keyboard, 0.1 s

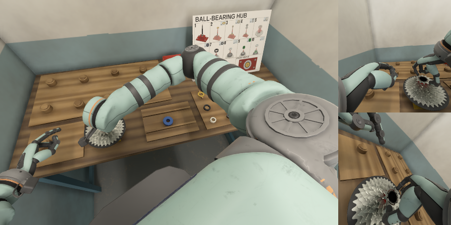R -221 491 253, 1 100 1, -69 0 73, 29, tips 14 12 91, 13 69 92, 5 38 53. L -296 442 152, 46 71 53, 61 18 -77, 0, tips 27 -66 80, 24 -92 102, 4 -34 54. Base. Camera 579, 4 84 54, 100 -5 0

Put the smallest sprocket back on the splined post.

R> a1 f1 w1 x15
